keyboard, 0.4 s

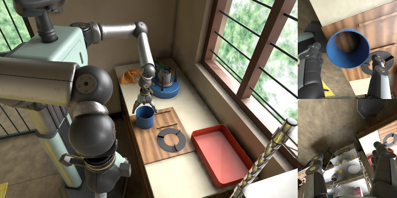R -93 504 208, 0 100 0, 12 0 99, 126, tips 0 -75 145, 23 74 147, 0 74 147, -23 74 147. L -20 949 913, -1 100 0, 100 1 -9, 126, tips 0 76 145, 23 -74 147, 0 -74 147, -23 -74 146. Base. Camera 1089, 0 68 73, 100 -1 0

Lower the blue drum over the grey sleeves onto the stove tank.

L> d1 f19
